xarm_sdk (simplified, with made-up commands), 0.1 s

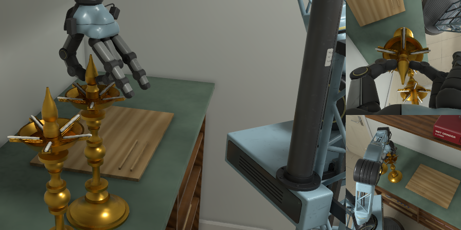R 287 528 365, 0 1 -100, -83 -55 0, 26, tips 0 -26 158, 30 122 159, 0 23 160, -30 123 158. Base. Camera -689 796 756, 81 -39 -43, -42 -91 3
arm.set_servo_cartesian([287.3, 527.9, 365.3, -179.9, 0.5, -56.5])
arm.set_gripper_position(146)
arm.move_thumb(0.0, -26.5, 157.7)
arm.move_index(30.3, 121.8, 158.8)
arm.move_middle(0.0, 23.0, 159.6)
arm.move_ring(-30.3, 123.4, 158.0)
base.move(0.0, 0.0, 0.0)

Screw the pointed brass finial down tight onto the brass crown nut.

arm.set_servo_cartesian([287.4, 527.9, 365.2, -179.9, 0.5, -56.5])
arm.set_gripper_position(50)
arm.move_thumb(0.0, -14.5, 150.7)
arm.move_index(30.3, 113.8, 164.8)
arm.move_middle(0.0, 4.0, 148.6)
arm.move_ring(-30.3, 115.4, 164.0)
